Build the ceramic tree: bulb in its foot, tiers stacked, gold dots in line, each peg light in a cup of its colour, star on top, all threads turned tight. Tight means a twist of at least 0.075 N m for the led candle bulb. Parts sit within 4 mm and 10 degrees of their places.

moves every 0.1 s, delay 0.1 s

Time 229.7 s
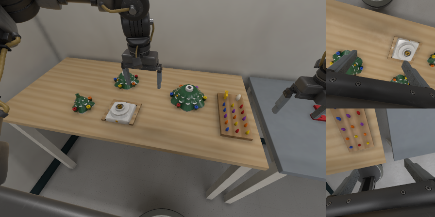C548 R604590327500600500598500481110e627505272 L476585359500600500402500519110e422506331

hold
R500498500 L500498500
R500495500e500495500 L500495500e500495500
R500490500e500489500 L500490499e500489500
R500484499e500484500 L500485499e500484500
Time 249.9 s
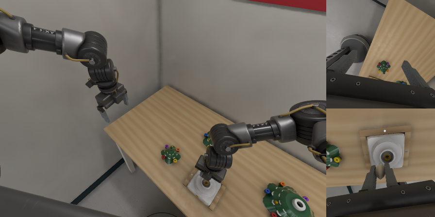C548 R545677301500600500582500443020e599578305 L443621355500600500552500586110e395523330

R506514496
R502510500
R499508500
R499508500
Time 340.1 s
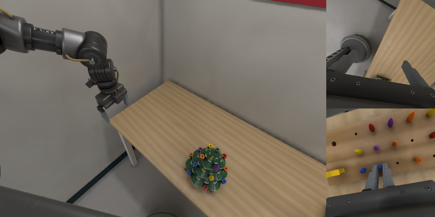C548 R668697247525594477433500426011e650575237 L443621355500600500552500586110e394523330

R500485500500500500497
R493477503
R477476509
R461479515500499500500
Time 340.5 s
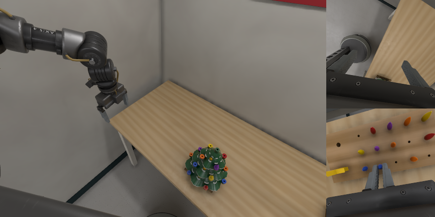C548 R665690248525594477433500426011e652569234 L443621355500600500552500586110e394523330

R451480518500497500500
R445480520500495500500e497498521
R443481520500492500500e495501529
R442483518499490500500e491506537
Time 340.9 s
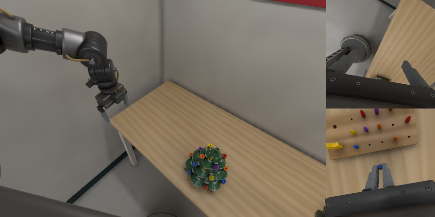C548 R644681256527594479437501422011e651569241 L443621355500600500552500586110e394523330

R441484516499489500500e487509544
R441485516500488500500e481510552
R441486517500488500500e472508564
R440486517499488500500e458502579
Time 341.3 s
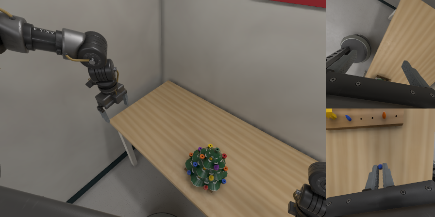C548 R619674263530594484451501413011e642572264 L443621355500600500552500586110e394523331

R440486516499487500500e444496586
R441487516499487500500e431493582
R440487515499487500500e418491575
R440488515500487500500e410489564
